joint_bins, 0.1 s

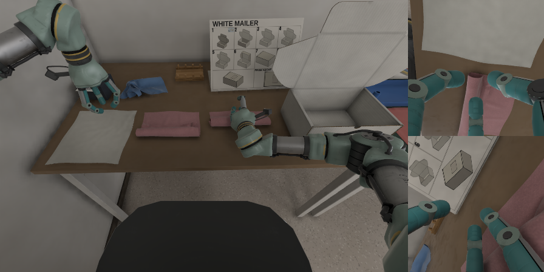R joints 65 33 -97 103 10 -85 -55, 660 -141 45, 97 0 -26, -26 0 -97, 32, tips 0 -41 145, 12 8 155, -15 7 155. L joints 93 47 -83 85 -132 124 35, 548 320 160, 0 0 -100, 76 65 1, 31, tips 0 24 146, 20 -12 147, -20 -12 147. Torso joints 307. Base. Head 0 50. Camera 102 1 537, 64 0 -77, 0 -100 0

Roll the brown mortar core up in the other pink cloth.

129 128 128 127 128 129 128 62 128 128 128 128 128 128 128 128 128 128 128 128 128 128 128 128 55 128 128 128 128 128 128 128 128 128 128 128 128 128 128 128
